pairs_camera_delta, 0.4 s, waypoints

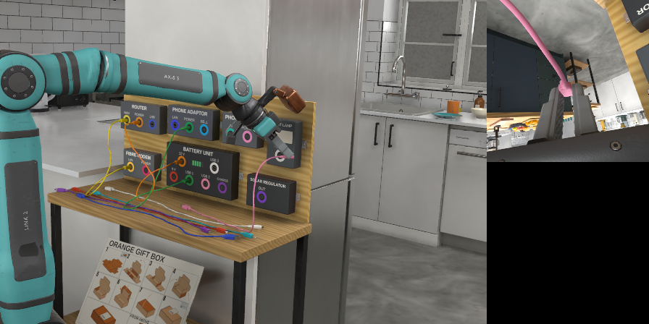R 116 -25 1674, 66 69 31, -24 -20 95, 12. Camera 545, 4 -98 -20

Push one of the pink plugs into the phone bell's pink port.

position x=-107 y=-35 z=+114 rotation rx=+1.5 ry=-26.5 rz=-5.5 grip=-12
